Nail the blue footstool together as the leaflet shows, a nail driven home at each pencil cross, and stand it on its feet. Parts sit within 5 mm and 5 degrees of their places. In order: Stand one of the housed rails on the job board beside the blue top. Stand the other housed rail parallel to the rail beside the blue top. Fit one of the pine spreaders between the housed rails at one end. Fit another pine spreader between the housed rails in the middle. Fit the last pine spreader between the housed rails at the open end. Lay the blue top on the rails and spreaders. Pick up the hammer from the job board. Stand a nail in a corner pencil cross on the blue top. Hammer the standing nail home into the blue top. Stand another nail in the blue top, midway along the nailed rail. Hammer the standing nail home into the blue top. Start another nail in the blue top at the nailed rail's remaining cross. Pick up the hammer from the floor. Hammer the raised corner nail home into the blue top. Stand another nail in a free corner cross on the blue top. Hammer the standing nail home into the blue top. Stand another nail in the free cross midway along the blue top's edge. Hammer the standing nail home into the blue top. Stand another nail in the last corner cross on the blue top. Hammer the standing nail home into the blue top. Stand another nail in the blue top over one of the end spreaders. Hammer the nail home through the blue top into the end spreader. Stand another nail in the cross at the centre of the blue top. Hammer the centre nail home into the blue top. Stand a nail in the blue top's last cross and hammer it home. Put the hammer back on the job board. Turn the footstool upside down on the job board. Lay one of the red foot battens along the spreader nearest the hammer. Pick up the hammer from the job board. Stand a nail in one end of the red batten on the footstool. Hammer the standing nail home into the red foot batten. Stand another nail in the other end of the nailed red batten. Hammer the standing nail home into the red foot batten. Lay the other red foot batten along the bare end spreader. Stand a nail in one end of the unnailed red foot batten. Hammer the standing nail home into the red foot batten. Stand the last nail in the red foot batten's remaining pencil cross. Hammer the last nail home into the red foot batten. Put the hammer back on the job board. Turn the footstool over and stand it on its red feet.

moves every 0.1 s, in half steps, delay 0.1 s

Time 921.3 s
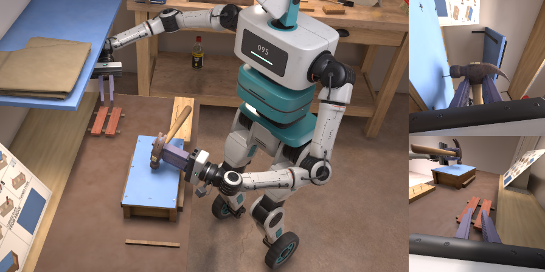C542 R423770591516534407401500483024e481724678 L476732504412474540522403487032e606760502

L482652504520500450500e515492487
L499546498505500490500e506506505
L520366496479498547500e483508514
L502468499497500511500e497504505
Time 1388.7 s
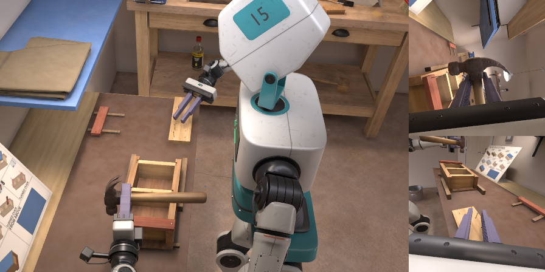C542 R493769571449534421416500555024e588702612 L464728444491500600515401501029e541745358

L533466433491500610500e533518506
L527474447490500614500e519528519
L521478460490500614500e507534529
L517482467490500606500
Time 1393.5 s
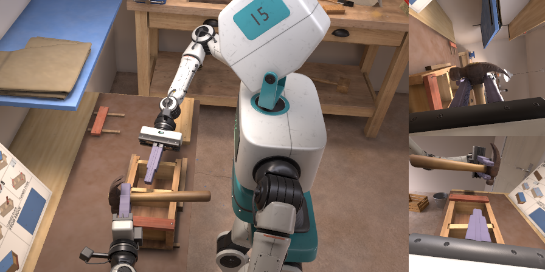C542 R472751468482535408402501520000e510700595 L462730447491500600500400500031e538744358

R482498416499492503500
R486512437
R490524457500498500500
R495532466500500500500
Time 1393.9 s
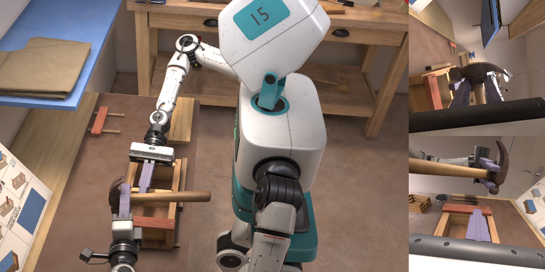C542 R469753453486534407401500515000e499703583 L462730447491500600500400500031e538744358

R498528473
hold
hold
hold
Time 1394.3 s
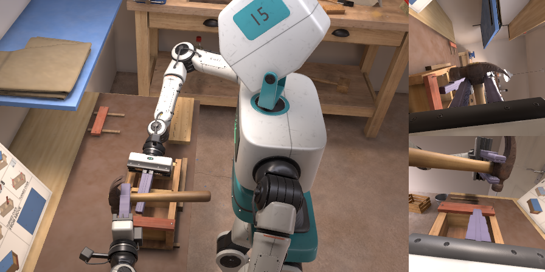C542 R469757450485534407401500515000e498707580 L462730447491500600500400500031e538744358

hold
R499500496
R500500494
R499500492
R499500492
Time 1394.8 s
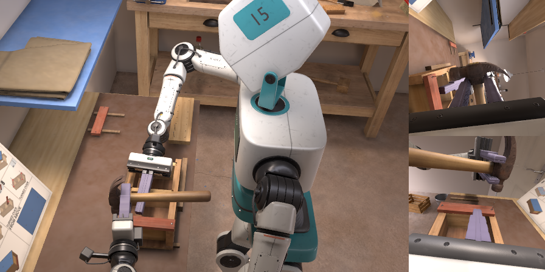C542 R469757449485534407401500515000e497707579 L462730447491500600500400500031e538744358

R499500492
R500500494
R501500496
hold
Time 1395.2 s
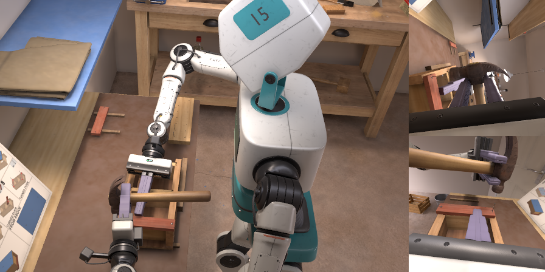C542 R469757447485534407401500516000e497707578 L462730447491500600500400500031e538744358

hold
L499434498530502522500
L498382494556502539500
L498412494543500528500
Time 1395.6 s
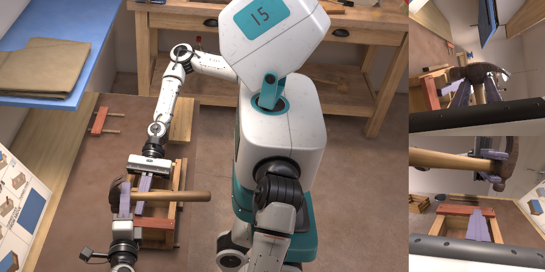C542 R469757447485534407401500516000e497707578 L462721447493484598511402485031e537752365

L499492503509500503500
L491642519471500463500e521488479
L488732527453500439500e520480471
L499548503492500488500
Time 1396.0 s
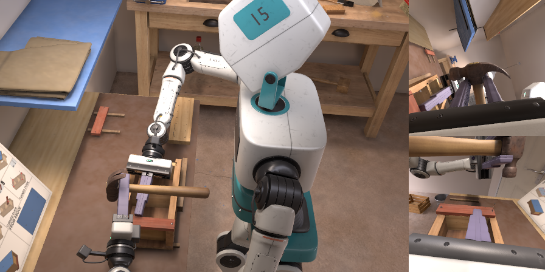C542 R469757447485534407401500516000e497707578 L461735449492488599500401488031e539752365

R502500499502500499500 L509344481528500542500
L508322479537500543500
R500498500 L508444493509500514500e492498502
L495634516475500466500e523488480
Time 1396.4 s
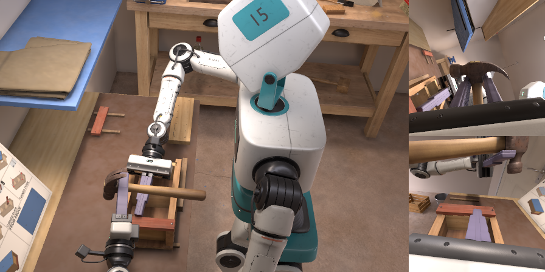C542 R469757447485535407401500516000e496706577 L462715447495473596517405475030e536753367

L487732525453500439500e521482474
L499548504492500488500e507498496
L512310479537500549500e481510519
L515308481534500548500e476506516
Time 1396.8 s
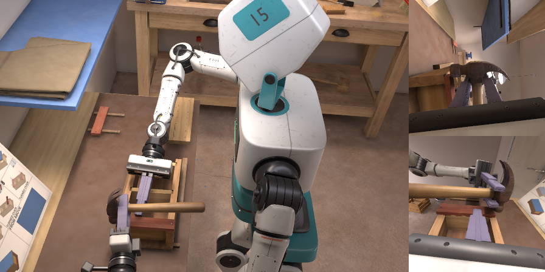C542 R469757447485535407401500516000e496706577 L460731448492483598504401483030e538753366

L506452494510500512500
L488640516476500464500
L485734526453500439500e520486477
L499548504492500488500e506494492
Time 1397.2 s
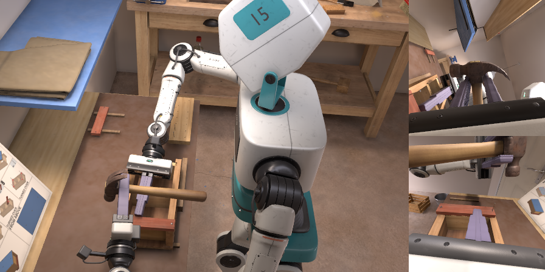C542 R469757447485535407401500516000e496706577 L460735449492487599500401487030e539752365

L512310477537500549500e482508516
L515308481534500548500
L507452496508500512500
L488640516474500464500
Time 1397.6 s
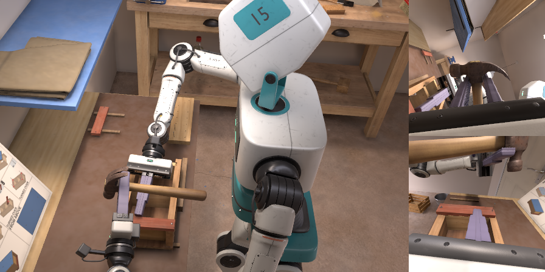C542 R469757447485535407401500516000e496706577 L462714447495473596518405474030e536753367

L487734525453500439500e521484474
L499548504492500488500e508496491
L512312477536498547500e484510516
L514308479534500548500e476506516
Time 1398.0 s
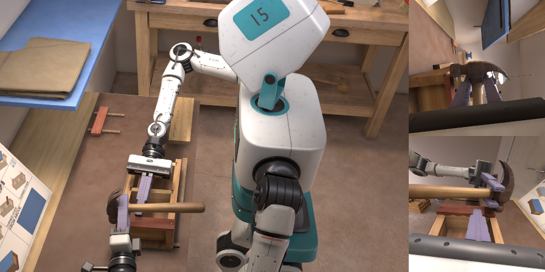C542 R469757447485535407401500516000e496706577 L460731448492483598504401483030e538753366

L507452496511500513500
L488642516476500464500
L487734525453500437500e520484477
L499546504491500486500e506494492
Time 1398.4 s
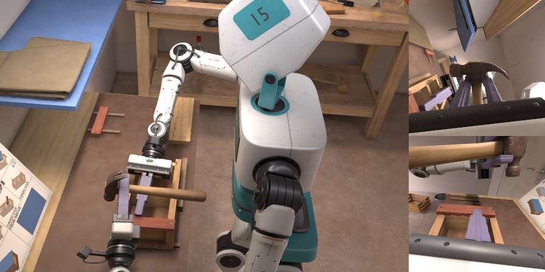C542 R469757447485535407401500516000e496706577 L460735449492487599500401487030e539752365

L510322480531500545500e484504509
L515372483503500529500e488472476
L511534496461500483500e506442446
L502574499467498475500e509458462
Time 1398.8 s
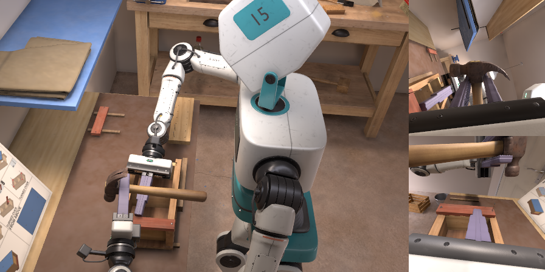C542 R469757447485535407401500516000e496706577 L462723447492489599508401490030e538746359

L499528498
L500502500497500499500
hold
hold
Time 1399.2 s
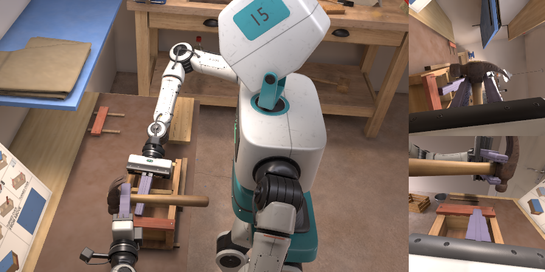C542 R469757447485535407401500516000e496706577 L462730447492500600500400500030e538744358

hold
L500498500
hold
L500500500
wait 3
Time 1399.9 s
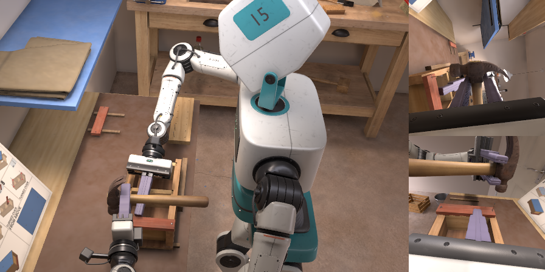C542 R469757447485535407401500516000e496706577 L462730447492500600500400500030e538744358

R499490504498504501500
R500480506498508501500
R503482501500510500500
R508490491500510500500
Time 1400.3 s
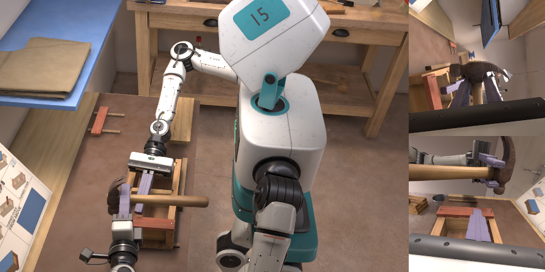C542 R469754448481534408402500521000e497705579 L462730447492500600500400500030e538744358

R515496483
R521502479
R519508481
R511510488
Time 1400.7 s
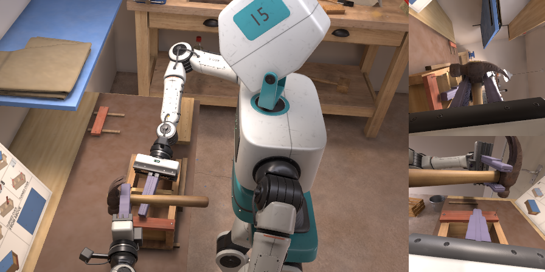C542 R473755444478534408403500523000e495706576 L462730447492500600500400500030e538744358

R505512494
R502516499
hold
hold
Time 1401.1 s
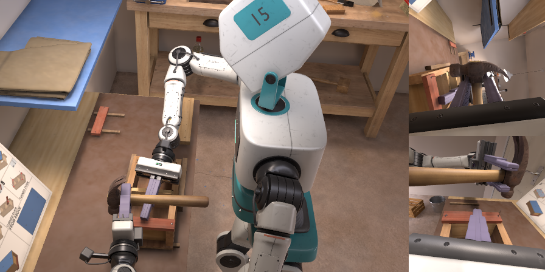C542 R473755443478532408403499523000e496709576 L462730447492500600500400500030e538744358

hold
L497432497537502505500
L497378490568504508500e492590588
L498412488550502505500e493574578
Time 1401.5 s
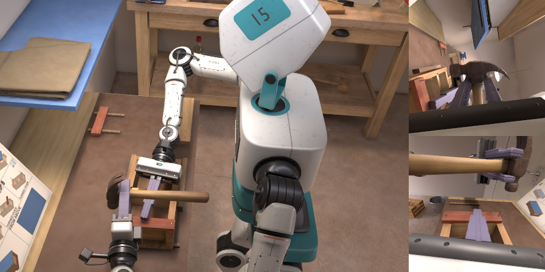C542 R473755443478532408403499523000e496709576 L462717446493475597503403475030e538753366

L499494496513500496500e505532534
L488636516476500464500
L484734528453500437500
L496564508488500483500
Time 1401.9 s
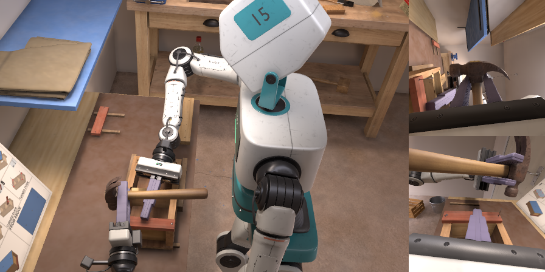C542 R473755443478532408403499523000e496709576 L460737448489483598482403481031e541756369

L509354482525500540500
L508322479537500545500e470512524
L508428491512500519500
L493616513478500469500
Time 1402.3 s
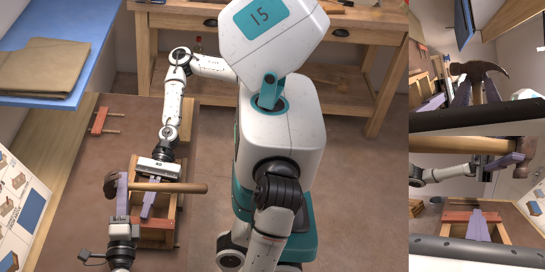C542 R473755443478532408403499523000e496709576 L462715446493469595502405469030e538757372

L483736526453500437500e530482469
L496572508488500481500e512494490
L509354481528498543500e479510519
L507322477538500547500e471514526
